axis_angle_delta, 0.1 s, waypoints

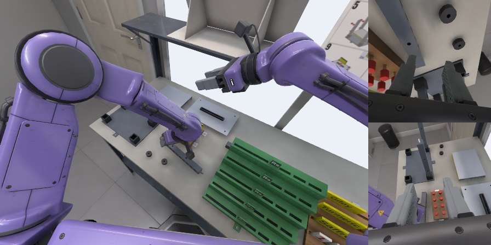R 494 -19 390, 41 72 -56, 87 -50 0, 43. L 448 113 89, 19 45 -87, -50 81 30, 43. Base. Head 6 52. Camera 125 8 649, 62 6 -78, 10 -99 0

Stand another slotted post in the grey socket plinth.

right position: 0.0 0.0 0.0; rotation: 0.59 0.24 -0.77 0.6
left position: -1.3 -3.4 -0.5; rotation: -0.48 -0.45 0.76 12.5
head: -0.4 -0.7
